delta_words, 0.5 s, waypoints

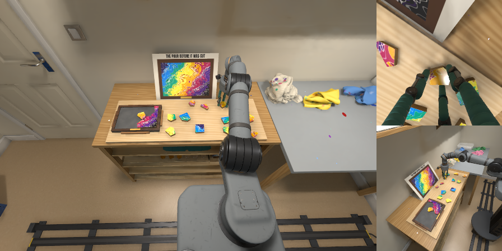R 233 774 729, 1 100 3, 22 -3 97, 46. Base. Camera 813, 0 82 58, 100 0 0

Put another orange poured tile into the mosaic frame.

R left 16 up 39 near 6 close 6 B500501500
